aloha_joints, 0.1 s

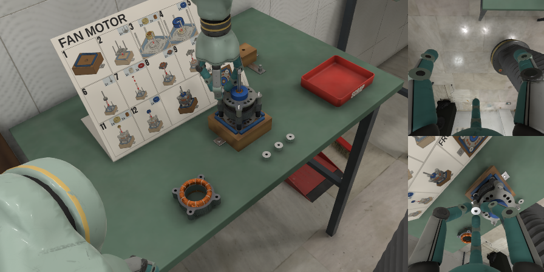R joints 101 32 -106 66 -109 102 16, 616 -262 128, 0 0 -100, -97 26 0, 21, tips 0 -18 147, 16 9 146, -16 9 147. L joints 114 44 -104 85 -112 115 -88, 539 290 231, 0 0 -100, 0 -100 0, 142, tips 0 82 147, 71 -41 147, -71 -41 147. Torso joints 350. Base. Camera 377 362 676, 29 -63 -72, -93 -35 -7
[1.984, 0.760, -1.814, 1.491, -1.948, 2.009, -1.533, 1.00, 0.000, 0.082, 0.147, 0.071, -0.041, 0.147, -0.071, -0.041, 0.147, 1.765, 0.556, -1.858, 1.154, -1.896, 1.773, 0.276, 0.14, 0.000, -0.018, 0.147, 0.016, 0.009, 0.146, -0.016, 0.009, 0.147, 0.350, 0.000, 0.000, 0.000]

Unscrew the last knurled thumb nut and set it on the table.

[1.984, 0.761, -1.814, 1.491, -1.948, 2.009, -1.533, 1.00, 0.000, 0.082, 0.147, 0.071, -0.041, 0.147, -0.071, -0.041, 0.147, 1.759, 0.555, -1.854, 1.150, -1.900, 1.772, 0.324, 0.09, 0.000, -0.014, 0.147, 0.012, 0.007, 0.146, -0.012, 0.007, 0.147, 0.350, 0.000, 0.000, 0.000]
